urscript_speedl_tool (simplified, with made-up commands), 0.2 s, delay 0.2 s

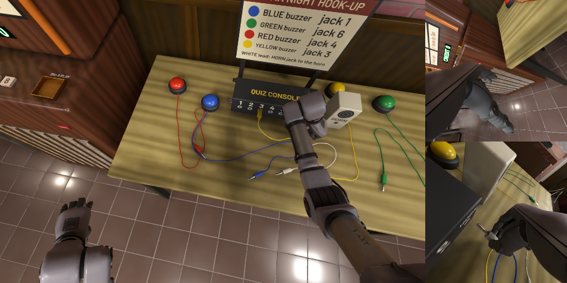R 396 761 381, -18 98 7, 97 19 -17, 10, tips 16 34 124, 22 60 125, 5 59 125, -12 43 55, -28 40 51. L -407 687 17, -40 92 -5, 17 2 -98, 96, tips 15 12 123, 26 -105 124, 5 -106 125, -16 -106 122, -40 -102 103. Base. Camera 819, 0 92 40, 100 0 0

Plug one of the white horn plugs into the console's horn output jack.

right: speedl(in_tool([0.002, 0.000, -0.001, 0.06, -0.42, -0.02]), a=5)
right: rq_move(255)
right: set_thumb([0.000, 0.000, 0.000])
right: set_index([0.000, 0.000, 0.000])
right: set_middle([0.000, 0.000, 0.000])
right: set_ring([0.000, 0.000, 0.000])
right: set_little([0.000, 0.000, 0.000])
left: speedl(in_tool([0.000, 0.000, 0.000, 0.00, 0.00, 0.00]), a=5)
left: rq_move(0)
left: set_thumb([0.000, 0.000, 0.000])
left: set_index([0.000, 0.000, 0.000])
left: set_middle([0.000, 0.000, 0.000])
left: set_ring([0.000, 0.000, 0.000])
left: set_little([0.000, 0.000, 0.000])
set_base([0.000, 0.000, 0.00])
